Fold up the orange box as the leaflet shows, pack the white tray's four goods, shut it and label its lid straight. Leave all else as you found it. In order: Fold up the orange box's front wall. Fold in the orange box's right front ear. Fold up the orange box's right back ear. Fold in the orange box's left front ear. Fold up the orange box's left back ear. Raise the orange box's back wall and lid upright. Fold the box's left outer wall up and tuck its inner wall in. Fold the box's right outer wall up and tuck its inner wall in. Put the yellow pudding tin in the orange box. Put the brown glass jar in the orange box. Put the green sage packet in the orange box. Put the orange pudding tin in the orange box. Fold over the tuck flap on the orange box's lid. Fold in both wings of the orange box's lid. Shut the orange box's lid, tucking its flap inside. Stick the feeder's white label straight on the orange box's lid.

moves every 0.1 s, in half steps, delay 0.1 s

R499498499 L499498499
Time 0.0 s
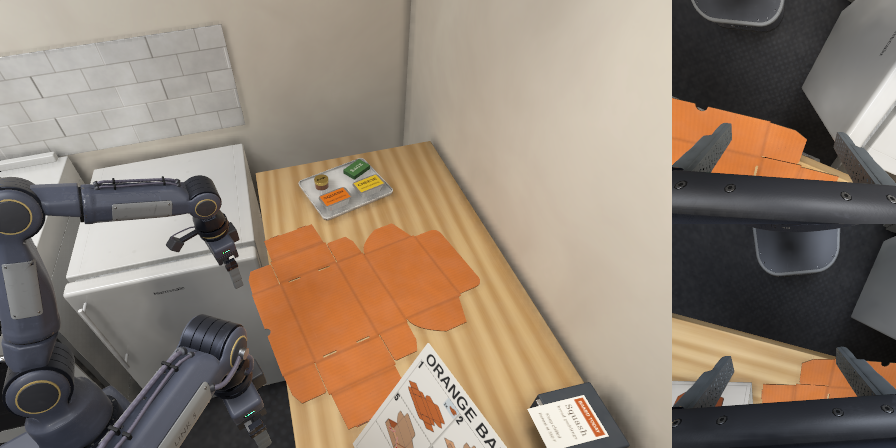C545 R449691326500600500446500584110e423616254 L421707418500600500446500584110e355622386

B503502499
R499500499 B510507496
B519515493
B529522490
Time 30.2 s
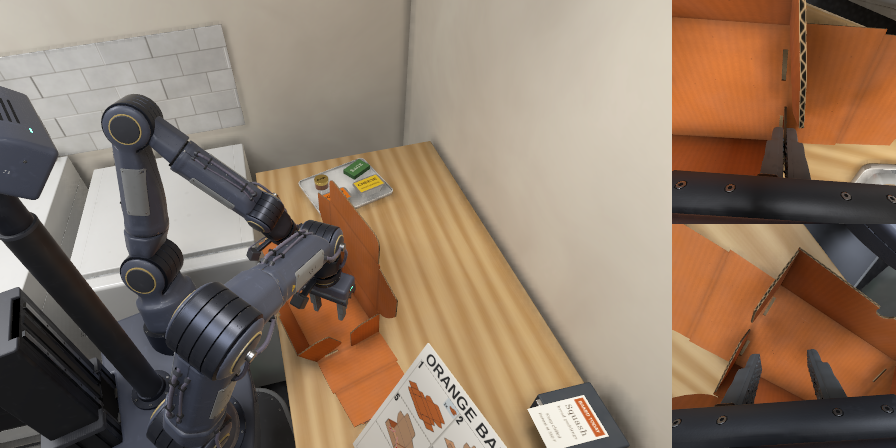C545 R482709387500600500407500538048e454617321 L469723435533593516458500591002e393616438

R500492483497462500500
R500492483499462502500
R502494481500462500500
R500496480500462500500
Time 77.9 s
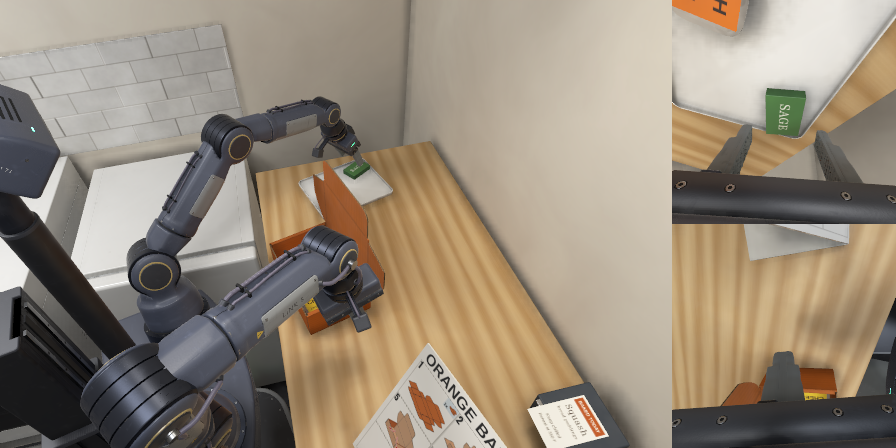C545 R498686366518598509411520459000e438616301 L500722533529592528430500572067e430647463

L515544514
L507526508
L503516502
hold
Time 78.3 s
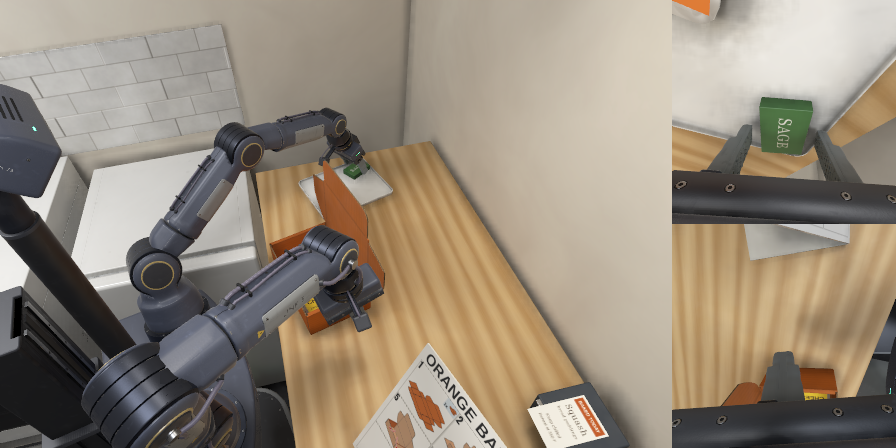C545 R498686366518598509411520459000e438615301 L502729536529591528430500572067e433653465

L500500500
hold
L498498499500500500479
hold
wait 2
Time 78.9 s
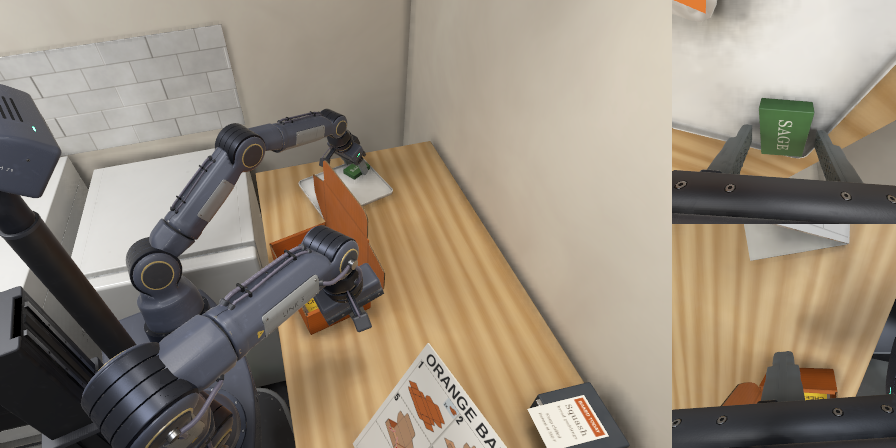C545 R498686366518598509411520459000e438616301 L502729536529591528430500572067e433653465

hold
hold
hold
hold
hold
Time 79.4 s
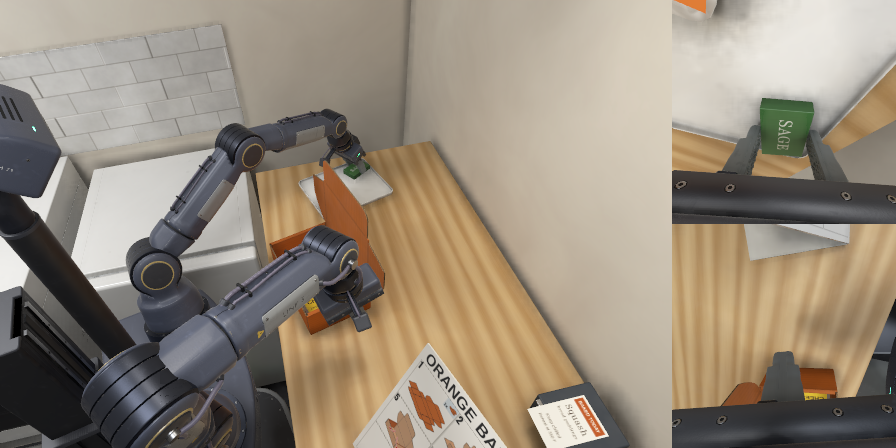C545 R498686366518598509411520459000e438616301 L502729536529591528430500572048e433653465

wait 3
L497498498
hold
hold
L498498499
hold
L498492499
L498458499
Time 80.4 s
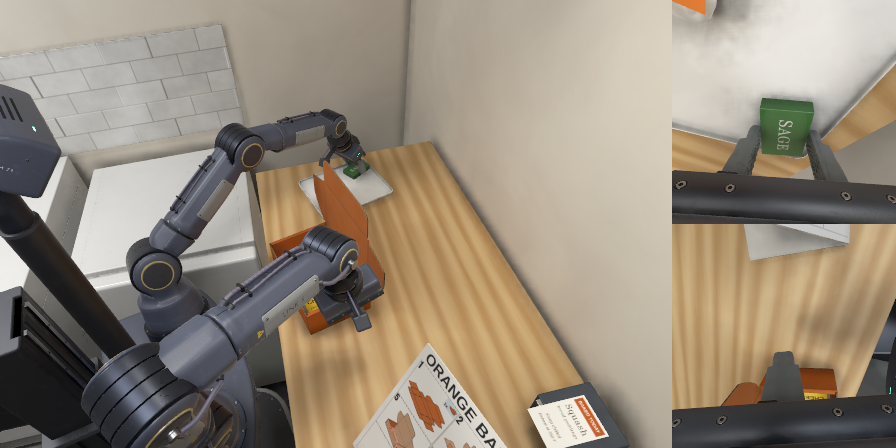C545 R498686366518598509411520459000e438616301 L502729536529591528430500572048e433653465

L494424495
L476418475500502500500e479448472
L456434452500506500500
L441460435500508500500
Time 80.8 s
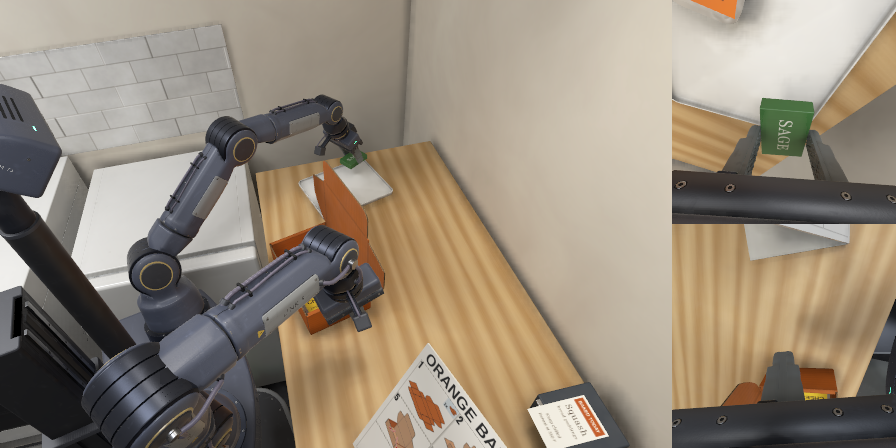C545 R498686366518598509411520459000e438616301 L499716532529591528431500573048e430646462

L430476427500508500500
L428484423500508500500
L428484423500510500500
L428482423499510502500
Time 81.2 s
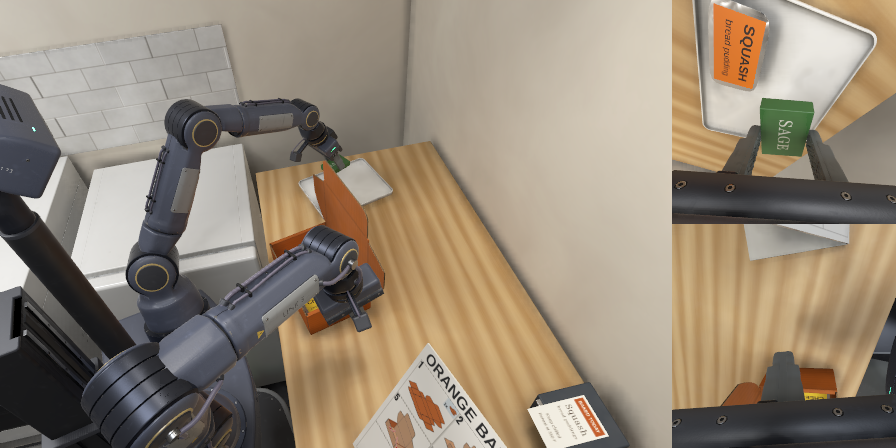C545 R498686366518598509411520459000e438616301 L484710517532591526436500577048e415629452

L426478422499508502500
L428474423499508502500
L428470423499510502500
L431466425499510502500
